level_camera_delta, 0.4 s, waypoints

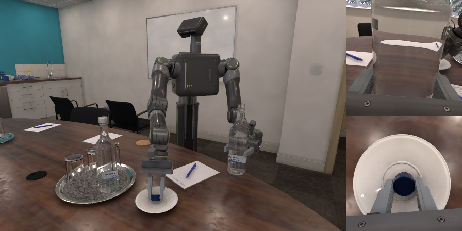R -63 452 657, -5 89 -46, -100 0 10, 31. L 252 344 788, -65 1 -76, -76 0 65, 72. Camera 481, 0 24 97, 100 0 0

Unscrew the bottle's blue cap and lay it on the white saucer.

R500502502500500500519 L500498500500500500490
